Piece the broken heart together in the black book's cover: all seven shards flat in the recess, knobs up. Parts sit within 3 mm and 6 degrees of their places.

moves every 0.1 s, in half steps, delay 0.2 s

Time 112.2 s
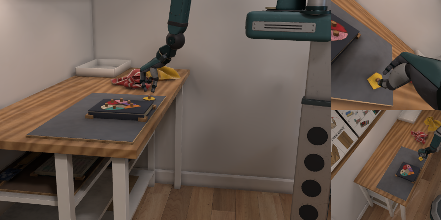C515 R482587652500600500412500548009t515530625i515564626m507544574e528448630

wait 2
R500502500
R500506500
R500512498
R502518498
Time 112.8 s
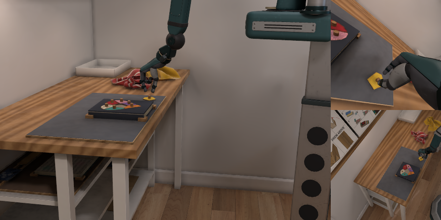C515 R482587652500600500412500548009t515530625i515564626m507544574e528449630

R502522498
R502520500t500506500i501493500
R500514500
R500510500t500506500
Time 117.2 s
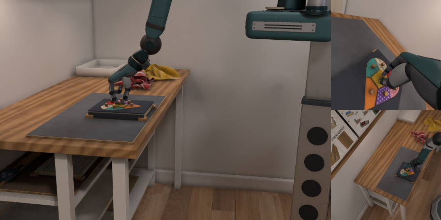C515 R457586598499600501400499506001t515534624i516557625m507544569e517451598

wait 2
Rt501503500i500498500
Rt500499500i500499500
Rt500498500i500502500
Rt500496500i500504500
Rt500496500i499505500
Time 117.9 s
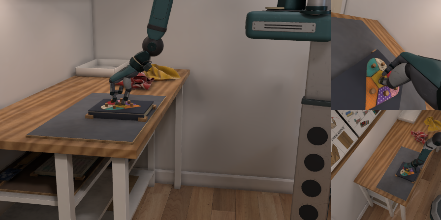C515 R458587598497600501400497506002t515534625i516558626m507544569e517452598

Rm500500501
hold
hold
Rm500500501
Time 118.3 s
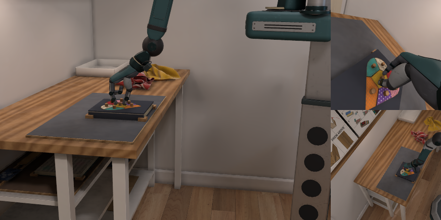C515 R458587598497600501400497506008t515530625i515562626m507544569e517452598

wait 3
R500494500
R500486500
R500468500m500500502
R500446502
R502432513500502500500
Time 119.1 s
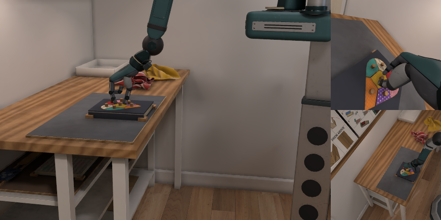C515 R458585598497600501400497506009t515529625i515563626m507544570e518449598

R504424529500506498500m499500502
R507430556498512498500
R509446587498518498500m500500502
R510468604499522496500m500500501
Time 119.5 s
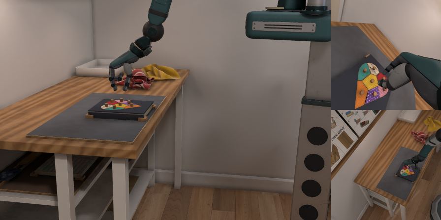C515 R458572601497600501400497508009t515529625i515563626m507544572e523439599

R510486606499522496500
R509496587498518498500
R508498561500512498500
R505498536500506498500
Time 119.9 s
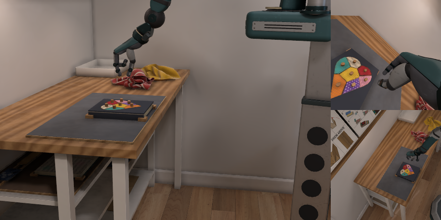C515 R460564621499600500403499523009t515529625i515563626m506544574e528433609

R503500517
hold
hold
hold
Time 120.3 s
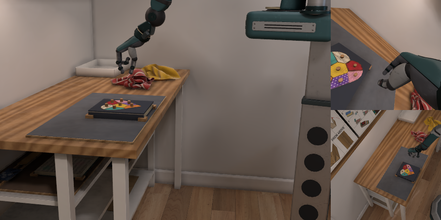C515 R461564630500600500404500529009t515529625i515563626m506544574e529433613

hold
R500502500
hold
R500500500
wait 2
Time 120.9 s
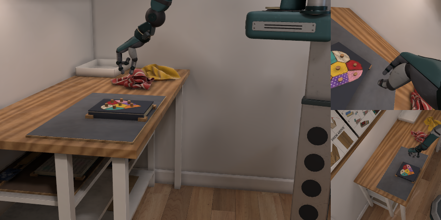C515 R461564630500600500404500529009t515529625i515563626m506544574e529433613

hold
hold
hold
hold
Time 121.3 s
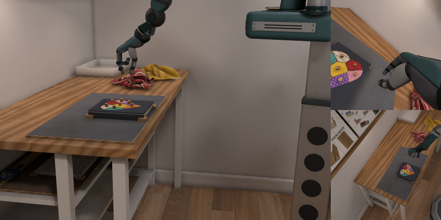C515 R461564630500600500404500529009t515529625i515563626m506544574e529433613

hold
hold
hold
hold
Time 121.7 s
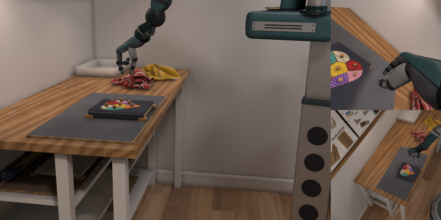C515 R461564630500600500404500529009t515529625i515563626m506544574e529433613

done
